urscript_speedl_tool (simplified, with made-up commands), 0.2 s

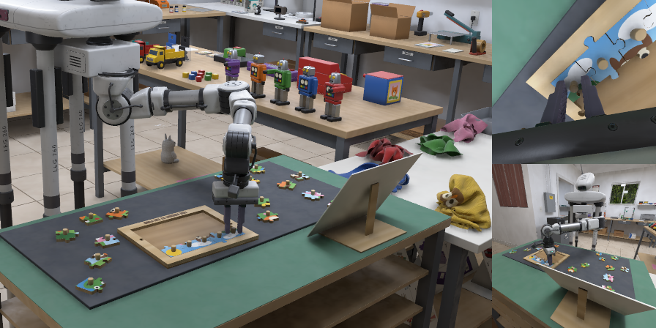R 5 716 1541, 0 100 -1, -98 0 -17, 21. Base. Camera 750, 2 33 94, 100 -5 0

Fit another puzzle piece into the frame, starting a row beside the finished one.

speedl(in_tool([0.000, 0.000, -0.004, 0.00, 0.00, 0.00]), a=5)
rq_move(206)
set_base([0.000, 0.000, 0.00])
